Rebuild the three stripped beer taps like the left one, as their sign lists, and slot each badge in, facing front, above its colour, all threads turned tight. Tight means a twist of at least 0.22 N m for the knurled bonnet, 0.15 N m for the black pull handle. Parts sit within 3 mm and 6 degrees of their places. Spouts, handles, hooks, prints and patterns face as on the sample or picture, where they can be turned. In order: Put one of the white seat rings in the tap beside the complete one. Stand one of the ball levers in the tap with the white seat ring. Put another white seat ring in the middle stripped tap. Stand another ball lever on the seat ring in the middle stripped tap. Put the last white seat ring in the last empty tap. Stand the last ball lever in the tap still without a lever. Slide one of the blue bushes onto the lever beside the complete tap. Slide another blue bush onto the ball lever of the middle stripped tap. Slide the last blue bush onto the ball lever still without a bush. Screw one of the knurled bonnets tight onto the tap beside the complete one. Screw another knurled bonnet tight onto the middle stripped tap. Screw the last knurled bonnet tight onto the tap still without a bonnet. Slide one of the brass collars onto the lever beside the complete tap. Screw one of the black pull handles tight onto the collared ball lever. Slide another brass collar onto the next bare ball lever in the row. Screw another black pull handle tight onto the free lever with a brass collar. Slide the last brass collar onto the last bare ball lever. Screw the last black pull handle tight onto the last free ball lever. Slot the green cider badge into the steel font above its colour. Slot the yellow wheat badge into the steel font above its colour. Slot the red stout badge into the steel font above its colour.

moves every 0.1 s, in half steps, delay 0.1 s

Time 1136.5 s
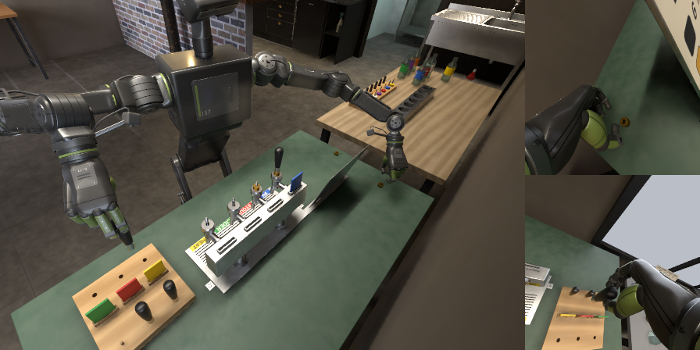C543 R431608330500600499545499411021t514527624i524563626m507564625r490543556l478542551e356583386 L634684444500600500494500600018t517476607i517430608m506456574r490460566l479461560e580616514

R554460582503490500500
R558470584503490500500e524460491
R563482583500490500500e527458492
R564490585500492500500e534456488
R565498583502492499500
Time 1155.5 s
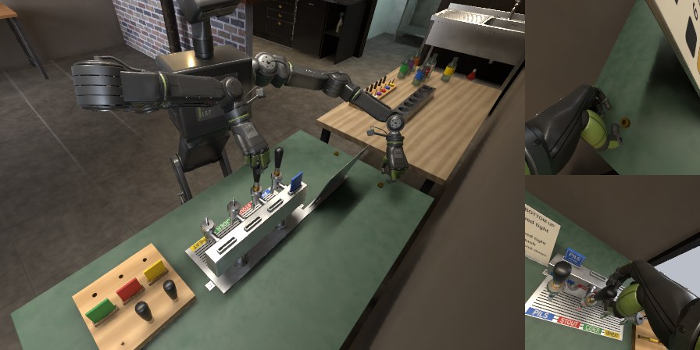C543 R500629396500600500559500419023t515527624i524567626m506565626r490540566l478539560e423558373 L634684444500600500494500600018t517476607i517430608m506456574r490460566l479461560e580616515

R501500504498610501500t501509498i499490498m500495498r500500498l501500498
R498498501498614501500t502515496i498488498m500491497r500500497e591490548
R496498501500612500500t503516495i498489497l501500497
R496498501500612500500r500500497
R497498500500612500500t504516495r500500497l500500498
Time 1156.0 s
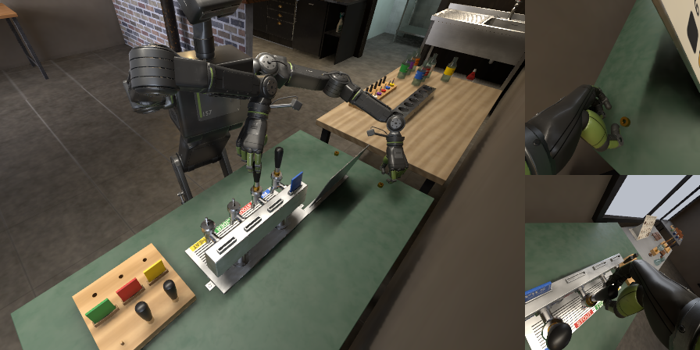C543 R500629397500600500463500407021t514529624i524564626m506564625r490540563l479539557e446555384 L634685444500600500494500600018t517476607i517430608m506456574r490460566l479461560e580616515

R498498501500610500500r500500497l500500498e545558493
R498498501500610500500r500500497l500500498e533574477
R497498500500610500500t501508498i499495499m500496499r500500499l500500499
R496498501500610500500t499500500i500499500m500499500r500500502l500500501
R496498501500560500500t500498500i500502500m500502500r500500502
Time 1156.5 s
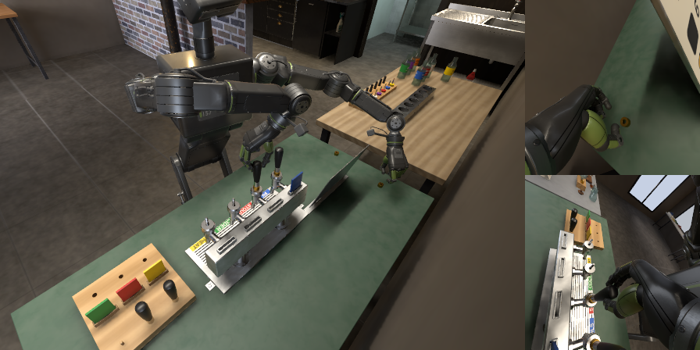C543 R500629397500600500401500487021t514528624i524565626m506564625r491540560l479540554e456567383 L634685444500600500494500600018t517476607i517430608m506456574r490460566l479461560e580616515

R496498501500470500500t500496500i500504500m500504500
R496498501499410498500t501494500i500508500m500508500r500500501l500500502
R497498502499392498500t501494500i500506500r500500502e492462516
R497498500500390500500t501498500m500503500e480424533
R496498498500390500500r500500502l500500502e468420530
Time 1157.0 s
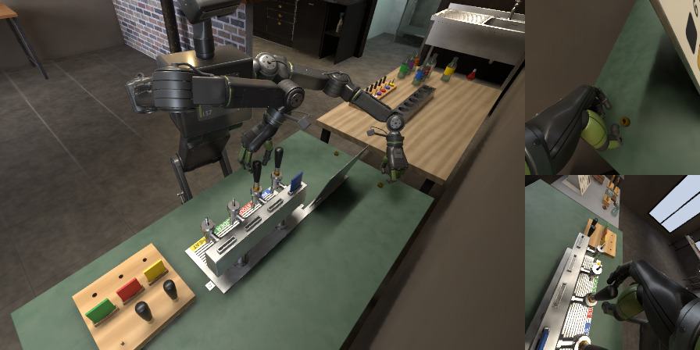C543 R500629397500600500418500443036t515521624i524572626m506572626r491540563l479540557e455564384 L634685445500600500494500600018t517476607i517430608m506456574r490460566l479461560e580616515

R494496499500388500500i500499500r500500502
R496498501500390500500
R497500500500390500500t500505501i500494500m500494500r499501502l500500501
R497498500500390500500i500494500
R497496502500390500500t500505500i499493500m500494500
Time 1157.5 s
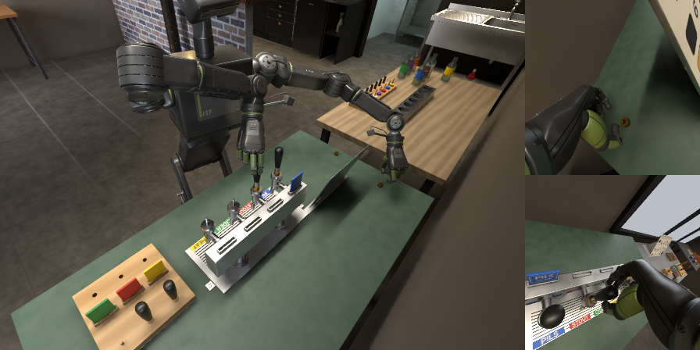C543 R500629396500600500509500400030t515524625i524569626m506569626r490540566l478539559e441554382 L634685444500600500494500600018t517476607i517430608m506456574r490460566l479461560e580616515

R497496502500392500500t500506500i499493500m500494500
Rt500506499i500498499m500499499
R497498502502528499500t500501499i500496499m500498499
R498500504500590500500t500507498i499493498m500495498r500500499l501500499
R500500503498610501500t501513496i498489497m500491497r500500497l501500497e599478549
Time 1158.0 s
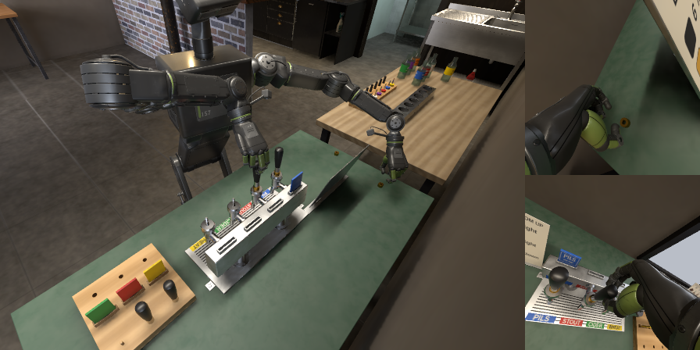C543 R500629396500600501544501410023t515528624i524566626m506566626r490541566l478540559e427558374 L634684444500600500494500600018t517476607i517430608m506456574r490460566l479461560e580616515

R497498502500612500500t502518495i498488497m500490497
R496498501500612500500m499490496r500500497l501500497
R496498501500614500500t504517495r500500497
R496498501500614500500i498490497l500500498
R497498502500612500500m500492497r500500497l500500498e545556495
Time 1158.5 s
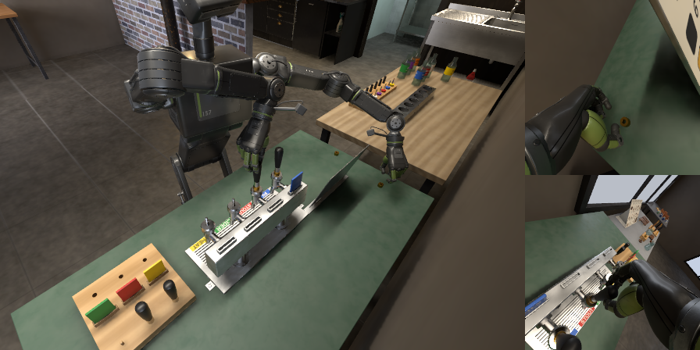C543 R500629397501600500444500417020t514529624i524564626m506564625r490540562l479540555e449556385 L634685444500600500494500600018t517476607i517430608m506456574r490460566l479461560e580616515

R498498501501610502500e532572480
R497498500501610502500t501509498i499494499m500496499r500500499
R496498501500610500500t499500500i500499500m500499500r500500502l500500501
R496498501500560500500t500498500i500502500m500502500r500500502
R496498501500472500500t500496500i500504500m500504500
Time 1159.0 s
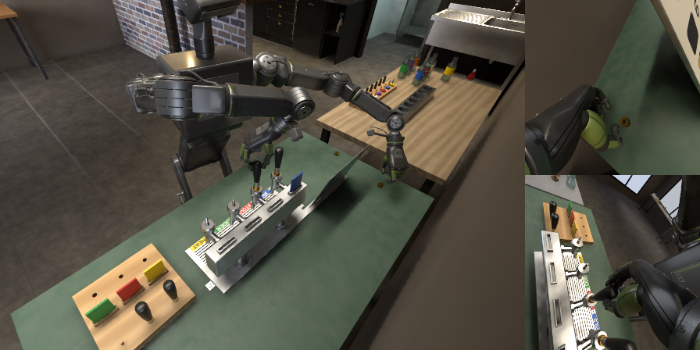C543 R500629397500600500400500503023t514527625i525565626m506564626r490540561l478540554e456568382 L634685444500600500494500600018t517476607i517430608m506456574r490460566l479461560e580616515

R496498501499410498500t501493499i500509499m500507499r500500501l501500502
R497498502499390498500t501494500i499507500r500500502l501499502e491462515
R497498502499390498500t501498500i499503499r500501503l501499502e482424532
R496498501500390500500r500500502l500500502e471422531
R494498499500390500500r500500502l500500502
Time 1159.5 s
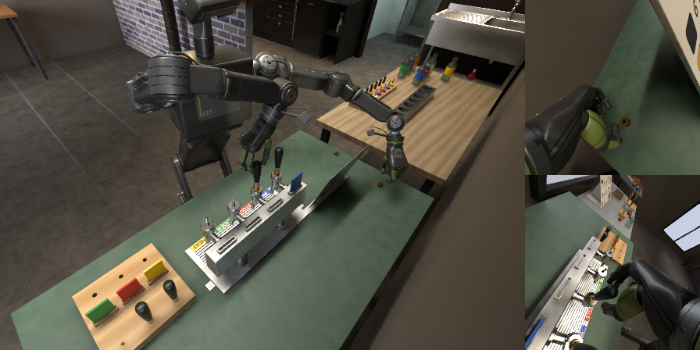C543 R500629397501600500432500427036t515521624i524572625m506572625r490540564l479539557e453559386 L634684445500600500494500600018t517476607i517430608m506456574r490460566l479461560e580616515

R496498498500390500500t500501500r500500502
R496498498500390500500t500505500i500496500m501496500l500500502
R496498501500390500500l500500501
R497496502500390500500t500504500i500496500m500496500
R497496502500392500500t500504500i500496500m500496500
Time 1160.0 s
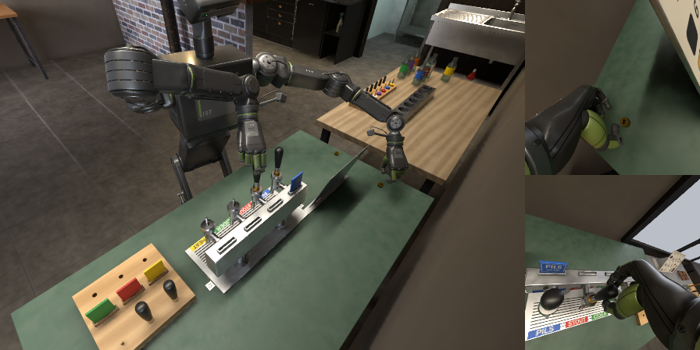C543 R500629397500600500530501405028t515526624i524569625m507568625r490540566l479539560e436555379 L634684444500600500494500600018t517476607i517430608m506456574r490460566l479461560e580616515

R497496502499416498500t500504500i500496500m500496500
R497498500500458497500t500504500i500501500m500501500
Rt499500500i500499500m500499500
R498498504500500500500t500506498i499495499m500497499r500500499l500500499
Rt501512496i499492498m500493498r500500497l501500497
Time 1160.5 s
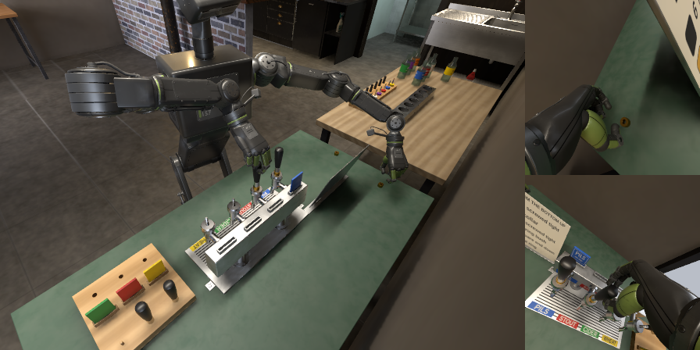C543 R500629397500600500572500430024t515528624i524568626m506567625r490540566l479539560e420561372 L634684444500600500494500600018t517476607i517430608m506456574r490460566l479461560e580616515

R498500501500526500500
R497500500500570500500t502513496i499493498m500492497r500500497l501501497e570472531
R498498501501600502500t502514496i499493498r500500497l501501497
R498498501500612500500t502515496i499492498r500500497
R497498500500612500500m499492497r500500497l500500498
